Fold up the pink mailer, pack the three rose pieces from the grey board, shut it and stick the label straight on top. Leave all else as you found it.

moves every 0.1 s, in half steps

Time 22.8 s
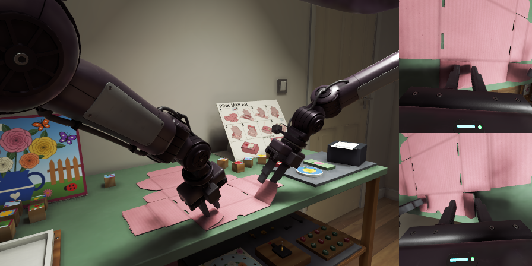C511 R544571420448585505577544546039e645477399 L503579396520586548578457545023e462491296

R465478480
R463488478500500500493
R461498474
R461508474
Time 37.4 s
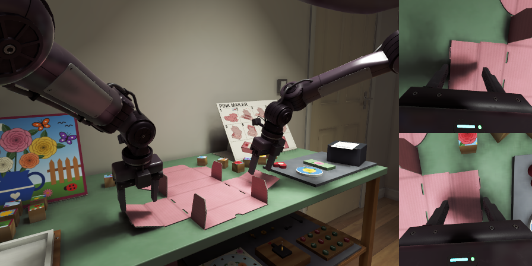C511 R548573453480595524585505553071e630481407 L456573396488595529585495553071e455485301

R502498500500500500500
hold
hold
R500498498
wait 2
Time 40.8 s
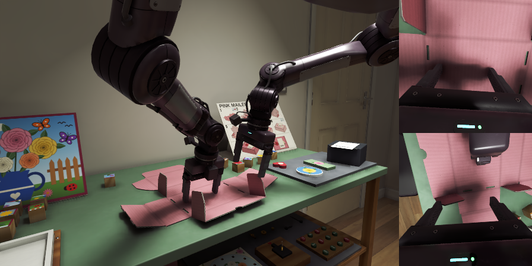C511 R532562430481598509446482582101e618475418 L496582423486596522584500554096e478491335

R463502560496502498500
R463512558498502498500 L502518492
R470522549500500498500
R478528539
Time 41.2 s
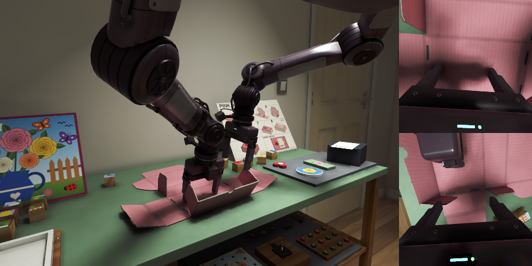C511 R524562442484599504447488584099e605474421 L496582423486596522584500554096e478492335

R485528531
R491528520
R498522510
hold
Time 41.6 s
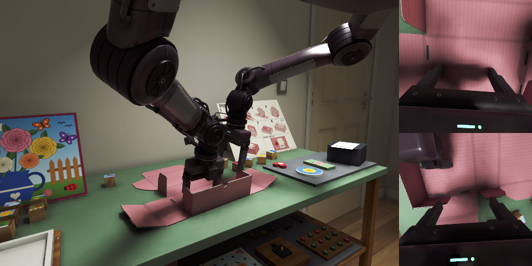C511 R521565447484599505447487584099e600474421 L496582423486596522584500554096e477492335

R506512496
R506512496502500500500
hold
hold
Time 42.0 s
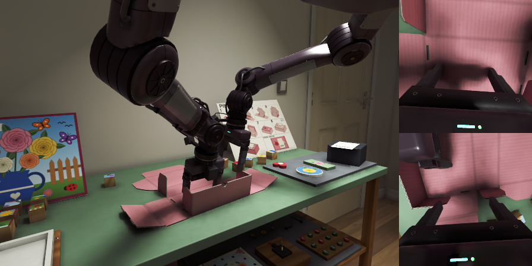C511 R521565447484599505447487584099e600474421 L496582423486596522584500554096e477492335

R513502485502496500500
R519494477502494500500
R517490479
R512490489502496500500
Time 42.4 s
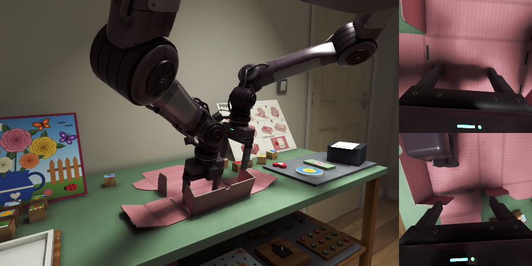C511 R523562444484599504445487582100e603474421 L496582423486596522584500554096e477492335

R494484510
R478482533
R459496556
R449516566
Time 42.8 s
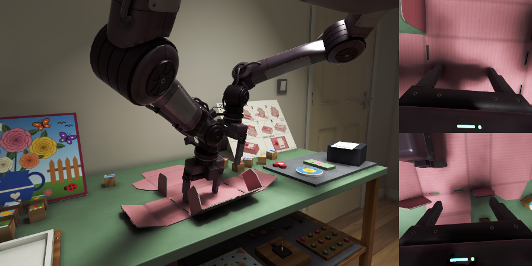C511 R517561453483599505444487582099e597472423 L496582423486596522584500554096e477492335

R457540556
R470560539
R485558521
R496544504
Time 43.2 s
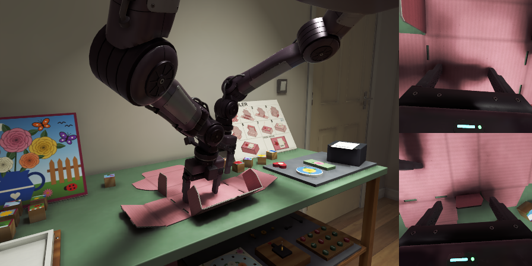C511 R511572461484599504444487582099e579471419 L496582423486597522584500554096e477492335

R506526494
R509510488
R513502483
R513498479500500500503
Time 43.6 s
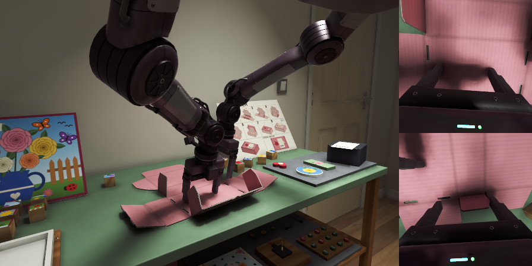C511 R513574459483598505444486582100e580473418 L496582423486596522584500554096e477492335

R515490479498500498500
R517484475492500494504
R519478471488500491500
R522476467485500489508
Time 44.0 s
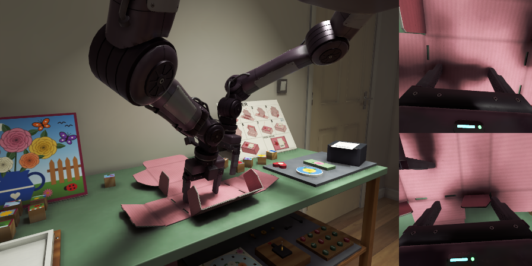C511 R515570455486599501444491583110e585472420 L496582423486597522585500553096e477492335

R528474461481498487500
R532478454477498485500
R534484452475498483500
R536492450473498479500
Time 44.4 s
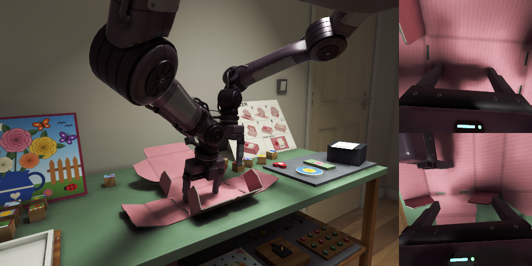C511 R520563449494599489444506582110e584470422 L496582423486597522585500553096e477492335

R536500450473500479500
R536510450475500483500
R536518454479500487500
R534524456483498487500
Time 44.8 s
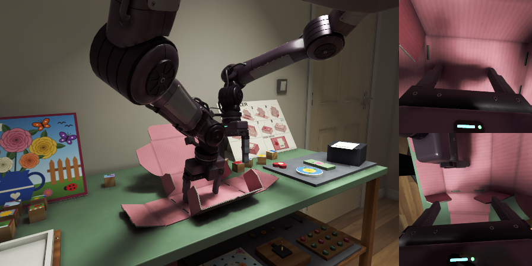C511 R524560442501598479444518581108e583469421 L496582423486596523585500553096e477491335

R532530460485500489500
R528534465
R527538471490500492500e496506494
R523538477492500494503e498504498
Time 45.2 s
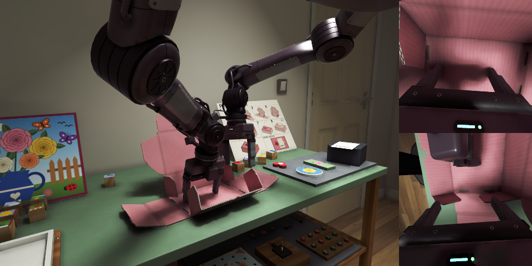C511 R528562436501598479444518581106e588471421 L496582423486596523585500553096e478491336

R515534485e488502495
R510528494
hold
R506524500494502492500
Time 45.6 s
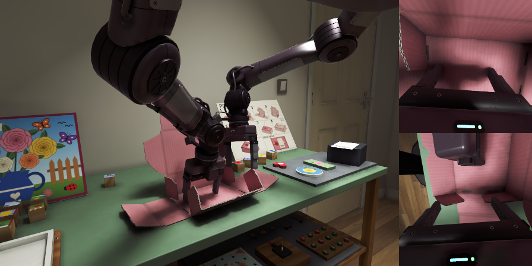C511 R529563435501598478444519581107e589472422 L496582423486596523585500553096e478492336

hold
hold
R504522502
hold
hold
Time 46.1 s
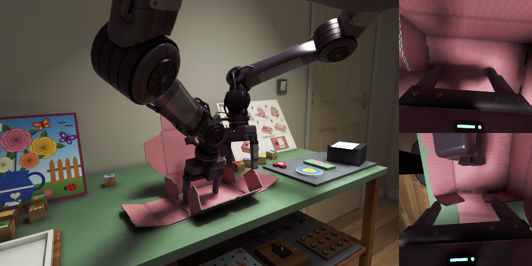C511 R529563434502598478444519581107e589472422 L496582423486596523585500553096e477492336

R508530496498502498496
R512538489504504502482
R513538487504504502500
R512534493502504500467 L500516494498498498493
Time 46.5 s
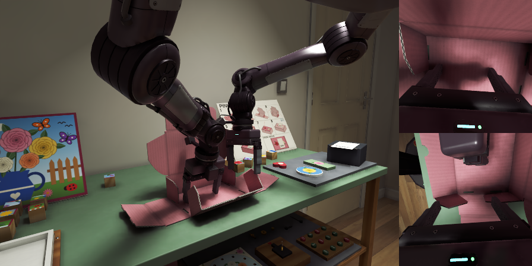C511 R531566432498599483444513582103e596474421 L496582423486596523585500553096e477492336

R502530506496504496500 L500506494
R493530512494502494472 L500488494498498498478
R489534515 L498454498
R492534510502500500488 L498422502502500498466e485500485
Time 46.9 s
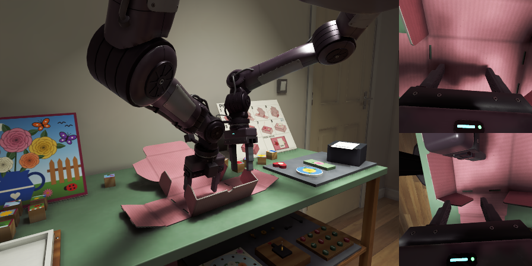C511 R529565435502597476445521581062e589472421 L496577423486597522584500554079e476492333

R498534502 L492406494502500498500
R502532500508500504491 L479406483504500498480
R504532498512500505500 L450434464506498496500
R504532498514500507500 L426466449508498494484
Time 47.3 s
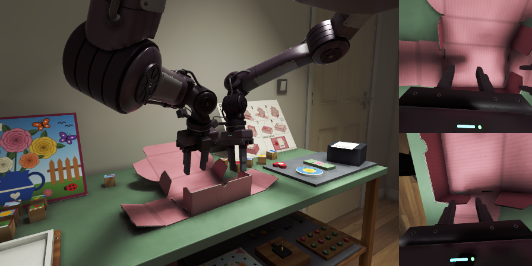C511 R527567438501598479445518582041e587472421 L490559419489596525584496554044e473494325

R504532496514500509500 L413488444508498494500e449490428
R502524500514502509497 L411498442508498494484e445480428
R502526500510502506500 L411504444510500492500
L411508446510500492484
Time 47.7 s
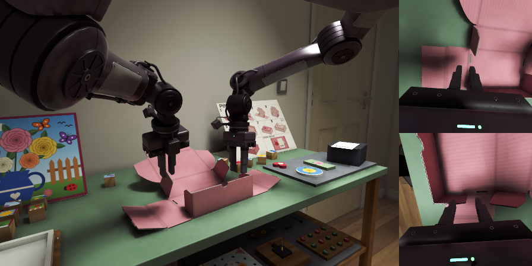C511 R527568438496599486445510583040e593473421 L471558406494595532583487554015e461490307

L412520448510498492500
L416532452510498492500
L424550457510500494500
L436564463508500494500
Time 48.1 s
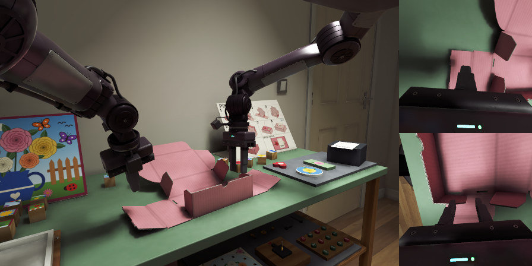C511 R527568438497599485445511583041e592473421 L453565395499592539582478553000e455485294

L455572474506498494500
L473570485506498496500
L492556492
L500536498
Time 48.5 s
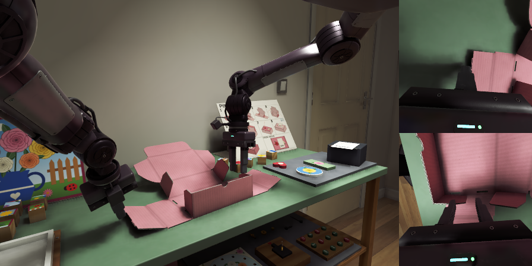C511 R527568438497599485445511583041e592473421 L446579391502591542580473553000e457486293

L500516502
hold
hold
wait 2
L502502502
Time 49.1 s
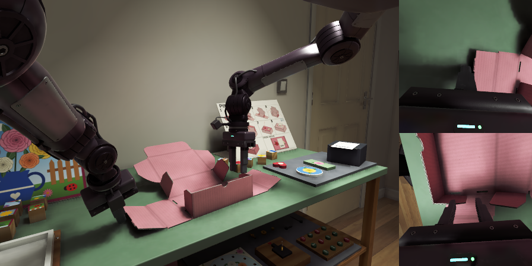C511 R527568438497599485445511583041e592473421 L445581391502591542580473553000e457487294

L502502504
hold
L500500502
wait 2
L500486502500500500510
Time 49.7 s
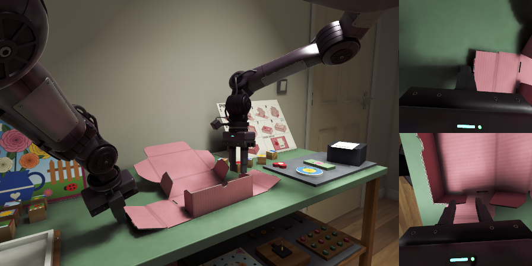C511 R527568438497599485445511583041e592473421 L445581391502591542580473553000e458487294

L500468502500500500521
L502444500
L506422502498500502536
L519412511496500502500e478480493
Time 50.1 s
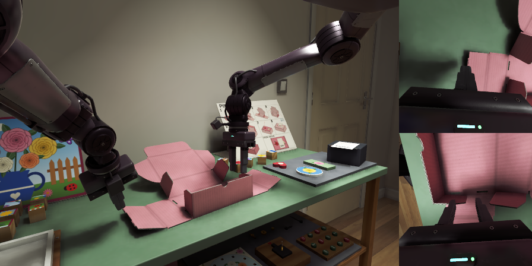C511 R527568438497599485445511583041e592473421 L446569391501591542581474553006e455484290

L537420522494500504540
L562448537492500506531
L584476546490502506533
L594492552490502506500
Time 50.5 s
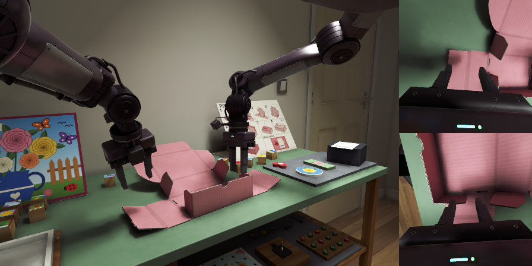C511 R527568438497599485445511583041e592473421 L458557398498593537582480554064e455486296

L594498552490500506519
L592502552488500507500
L592502552488500509514
L591506554490500508500
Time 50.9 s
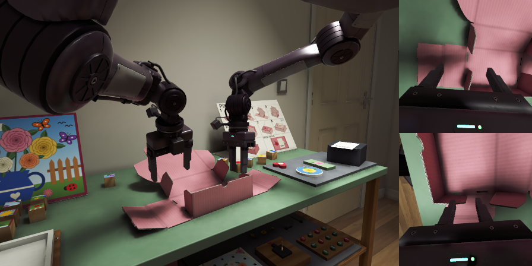C511 R527568438497599485445511583041e592473421 L479557409492595530583489555095e465493312

L589514554490500506500e546508580
L576534549492500506500
L560558541492500506500
L533576522494500504500
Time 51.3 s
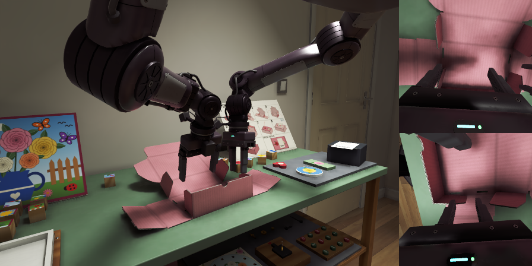C511 R527568438496599485445511583041e592473421 L496565420487596523583498556096e475493329

L510578510496500504500
L498564500
L498544498
L498530498
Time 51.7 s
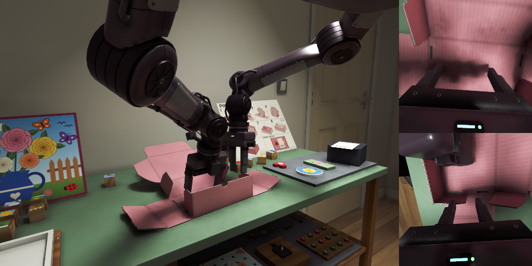C511 R527568438497599485445511583041e592473421 L497579421485597521583501556096e477492334

L500522500
L500518500
L500512500
R502520500 L498516500
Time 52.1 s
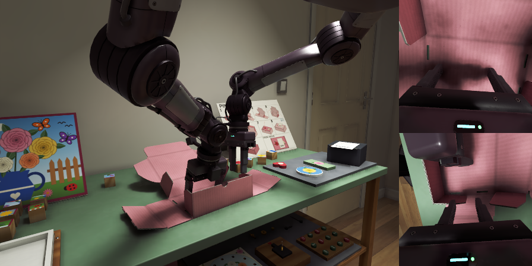C511 R527568438496599485445510583040e592473421 L497582421485596522583500556095e478492334

R502510500 L498522500
R502504500 L498524500
R500496500504500502516
R500484500504500504500
